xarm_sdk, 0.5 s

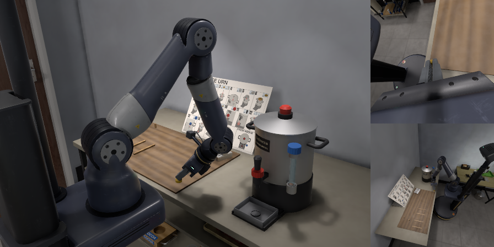R 349 50 847, -26 65 -72, 93 37 0, 5. Base. Camera -324 -720 1460, 63 68 -38, 72 -70 -6
arm.set_servo_cartesian([349.1, 50.0, 847.4, 180.0, -44.3, 111.6])
arm.set_gripper_position(42)
base.move(0.0, 0.0, 0.0)

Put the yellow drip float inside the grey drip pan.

arm.set_servo_cartesian([323.1, -61.7, 867.2, 180.2, -43.1, 91.0])
arm.set_gripper_position(40)
base.move(0.0, 0.1, 0.0)
